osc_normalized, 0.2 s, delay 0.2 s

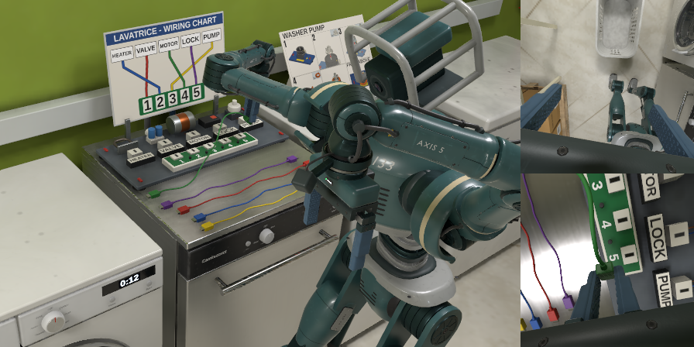R -5 -683 127, 13 2 -99, 16 -99 0, 19. L 418 294 477, 0 0 -100, 0 -100 0, 110. Base. Camera 950 920 1081, -45 -72 -53, -87 49 8

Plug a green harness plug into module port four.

[0.127, -0.055, -0.030, 0.029, -0.229, 0.001, 1.00, 0.000, 0.000, 0.000, 0.000, 0.000, 0.000, -1.00, 0.000, 0.000, 0.000]
